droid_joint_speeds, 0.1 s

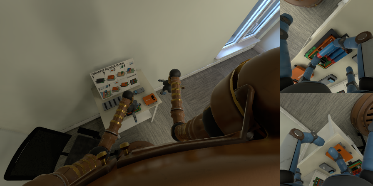R joints 69 4 -44 93 3 -95 -120, 507 -467 109, 0 0 -100, -9 100 0, 22, tips 0 -20 162, 143 0 160, 0 21 162, -146 0 158. L joints -37 10 -3 77 0 -87 -45, 492 -92 55, 0 0 -100, -9 100 0, 61, tips 0 39 171, 116 0 177, 0 -41 174, -116 0 177. Torso joints 659. Base. Camera 96 -27 1086, 45 -18 -87, -37 -93 0

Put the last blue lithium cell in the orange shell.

[0.00, 0.00, 0.00, 0.00, 0.00, 0.00, 0.00, 0.89, 0.000, 0.000, 0.000, 0.000, 0.000, 0.000, 0.000, 0.000, 0.000, 0.000, 0.000, 0.000, -0.03, 0.04, -0.02, -0.17, -0.07, 0.11, 0.15, 0.77, 0.000, 0.000, 0.000, 0.000, 0.000, 0.000, 0.000, 0.000, 0.000, 0.000, 0.000, 0.000, 0.000, 0.000, 0.000, 0.00]
